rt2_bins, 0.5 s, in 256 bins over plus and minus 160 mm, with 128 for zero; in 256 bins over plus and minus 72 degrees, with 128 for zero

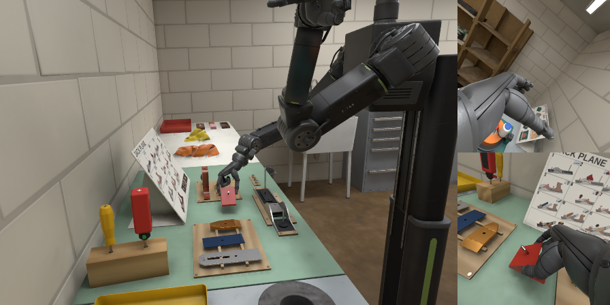R 536 -26 922, -9 41 -91, 98 21 0, 28, tips 12 13 104, 11 71 105, 5 38 53, -8 34 47, -18 35 43. L 366 523 1452, 68 72 -14, 72 -69 -5, 81, tips 13 10 103, 18 -89 104, 3 -90 105, -11 -90 102, -24 -88 86. Base. Camera 427 993 1357, 10 -96 -27, -100 -9 -3

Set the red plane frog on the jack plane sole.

0 45 132 141 129 123 128 214 128 128 128 128 128 128 128 128 128 127 129 127 128 128 128 127 128 128 128 128 128 0 128 128 128 128 128 128 128 128 128 128 128 128 128 128 128 128 128 128
